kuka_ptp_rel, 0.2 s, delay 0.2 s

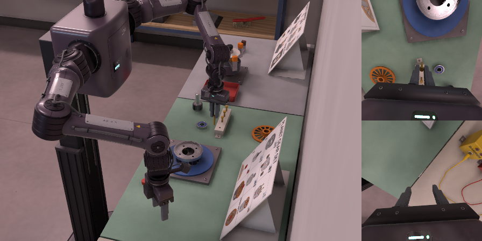R joints 105 74 -121 103 -73 0 -107, 422 -399 195, 0 0 -100, 71 -71 0, 56. L joints 90 51 -115 106 -65 -7 -138, 429 239 134, 0 0 -100, -98 18 0, 11. Torso joints 909. Base. Camera 829 -1369 1289, -26 77 -58, 95 31 -2

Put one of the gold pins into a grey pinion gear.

L: PTP_REL {A1 0.96, A2 -6.92, A3 0.51, A4 0.96, A5 -1.02, A6 1.12, A7 0.05}
L: GRIP(6.0)
